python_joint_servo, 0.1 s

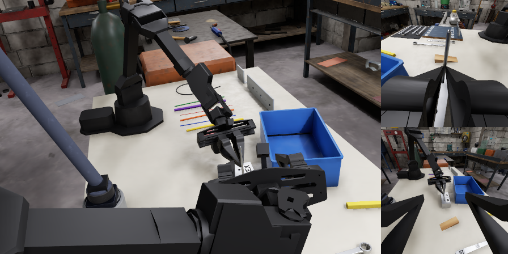R joints 12 -19 133 82 66 66, 315 -228 253, 13 95 -28, 99 -11 7, 66. L joints 49 22 113 119 33 43, 337 -3 91, 15 -90 -41, -99 -16 -1, 4. Camera 197 -656 584, 5 87 -50, 99 -12 -11
right.servo_j([0.207, -0.328, 2.317, 1.434, 1.154, 1.160])
right.gripper.move(0.066)
left.servo_j([0.864, 0.380, 1.969, 2.072, 0.569, 0.743])
left.gripper.move(0.004)

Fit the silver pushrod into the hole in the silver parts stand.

left.servo_j([0.863, 0.395, 1.972, 2.106, 0.581, 0.707])
left.gripper.move(0.000)
